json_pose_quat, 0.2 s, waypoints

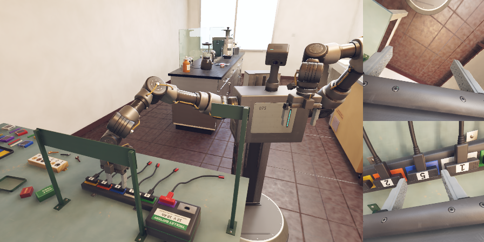R 401 -746 75, 5 -2 -100, 36 93 0, 64. L 316 22 313, 0 0 -100, 0 100 0, 110. Base. Camera 1105 -449 691, -91 -2 -42, -1 100 -2
{"right": {"position": [0.401, -0.746, 0.075], "rotation": [0.025, 0.180, 0.983, -0.006], "gripper": 0.064}, "left": {"position": [0.316, 0.022, 0.313], "rotation": [0.000, -0.001, 1.000, 0.000], "gripper": 0.110}, "base": [0.000, 0.000, 0.000]}

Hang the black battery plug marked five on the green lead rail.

{"right": {"position": [0.400, -0.747, 0.059]}}
